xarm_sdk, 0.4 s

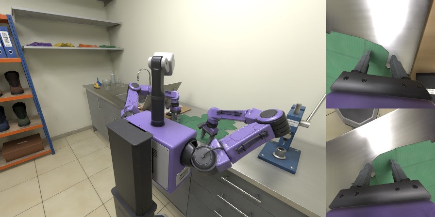R 435 -74 20, 5 19 -98, 25 95 20, 55. L 522 248 20, -5 -19 -98, 25 95 -20, 55. Base. Camera -376 -427 579, 68 63 -37, 68 -73 2
right.set_servo_cartesian([435.4, -74.0, 19.6, 168.5, -0.1, 164.9])
right.set_gripper_position(496)
left.set_servo_cartesian([521.7, 247.9, 20.2, -168.4, 0.0, 165.4])
left.set_gripper_position(497)
base.move(0.0, 0.0, 0.0)

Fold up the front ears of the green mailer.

right.set_servo_cartesian([435.7, -73.5, 19.6, 167.9, 0.1, 164.9])
left.set_servo_cartesian([521.7, 246.6, 20.3, -168.1, -0.1, 165.2])
